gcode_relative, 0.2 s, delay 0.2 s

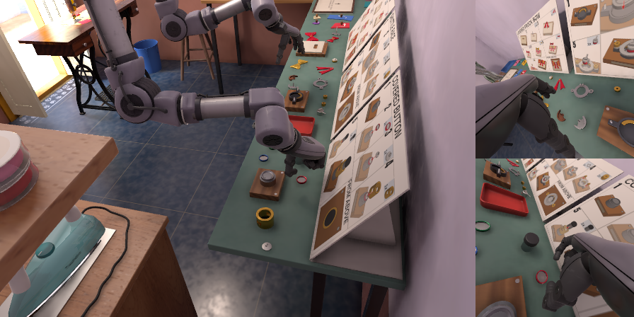R 483 -318 47, 0 0 -100, 85 53 0, 26, tips 15 17 109, 23 74 109, 5 43 75, -11 40 66, -27 38 60. L 487 212 133, 0 0 -100, -77 -64 0, 96, tips 15 12 123, 26 -105 124, 5 -106 125, -16 -106 122, -40 -102 103. Base. Camera 390 -1017 696, -9 76 -65, 99 3 -10

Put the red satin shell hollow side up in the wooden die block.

T1 G91 G1 X0.2 Y0.2 Z-2.7 A0.0 B0.0 C0.0 S23.4
T1 M100 (thumb) 0.0 -3.9 1.1
T1 M100 (index) -0.1 1.5 1.1
T1 M100 (middle) 0.0 0.0 1.0
T1 M100 (ring) -0.1 0.2 1.2
T1 M100 (little) 0.0 0.0 1.0
